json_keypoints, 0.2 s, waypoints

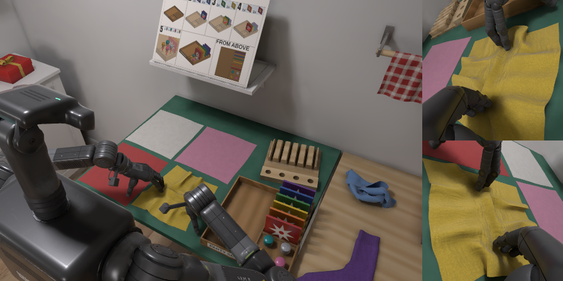R 368 -62 18, -4 -4 -100, 71 70 -6, 96, tips 15 -12 123, 21 106 124, 4 106 125, -13 107 121, -28 104 102. L 371 149 18, -4 5 -100, -70 71 7, 96, tips 15 12 123, 21 -106 124, 4 -107 125, -13 -106 121, -28 -104 103. Base. Camera -153 -475 956, 63 40 -67, 51 -86 -3
{"right": {"points": [373.5, -56.7, 137.6, 327.4, -102.6, 21.2, 409.4, -20.9, 14.3], "thumb": [14.7, -11.7, 123.1], "index": [21.2, 105.7, 124.2], "middle": [3.9, 106.1, 124.9], "ring": [-12.7, 107.1, 121.3], "little": [-28.3, 104.4, 102.2]}, "left": {"points": [375.4, 142.7, 138.0, 330.0, 190.2, 22.1, 411.1, 107.5, 14.5], "thumb": [14.6, 11.6, 123.2], "index": [20.9, -105.9, 123.9], "middle": [4.2, -106.6, 125.0], "ring": [-12.7, -106.5, 121.3], "little": [-27.8, -103.8, 102.5]}, "base": [0.0, 0.0, 0.000]}

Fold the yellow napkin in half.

{"right": {"points": [374.6, -60.6, 135.9, 327.7, -107.0, 20.2, 409.7, -26.1, 12.1], "thumb": [14.7, -11.8, 123.2], "index": [21.5, 105.1, 124.5], "middle": [3.5, 101.4, 125.8], "ring": [-12.6, 107.1, 121.3], "little": [-27.7, 104.1, 102.3]}, "left": {"points": [376.1, 146.1, 136.3, 330.0, 194.0, 20.8, 411.2, 111.7, 12.4], "thumb": [14.7, 11.5, 123.2], "index": [21.9, -104.9, 123.9], "middle": [3.6, -102.7, 125.9], "ring": [-12.7, -106.1, 121.3], "little": [-27.7, -103.7, 102.7]}, "base": [0.0, 0.1, 0.001]}
